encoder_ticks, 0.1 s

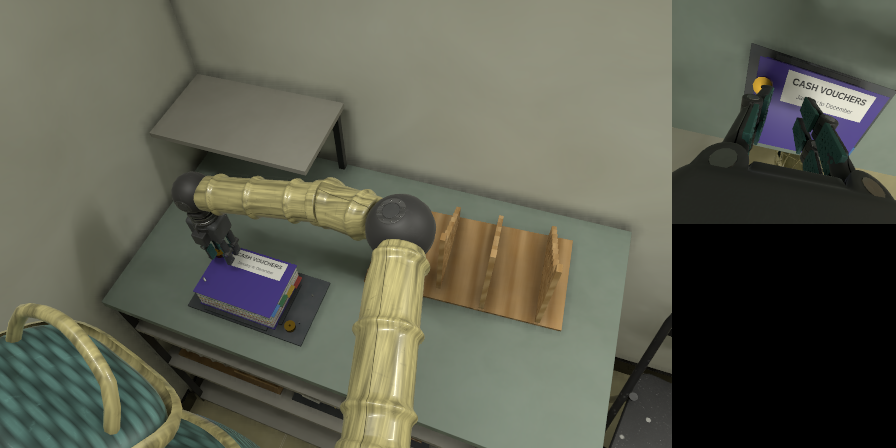R joints 95 -8 76 85 -85 -76 92, 607 354 137, 2 1 -100, 0 -100 -1, 38. Torso joints 717. Base. Camera 91 -293 1213, 51 31 -80, 39 -91 -11
3127,1960,2918,3017,1081,1184,3092,38,717,0,0,2048

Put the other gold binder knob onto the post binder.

3130,2031,2919,3125,1064,1182,2857,38,718,0,0,2048
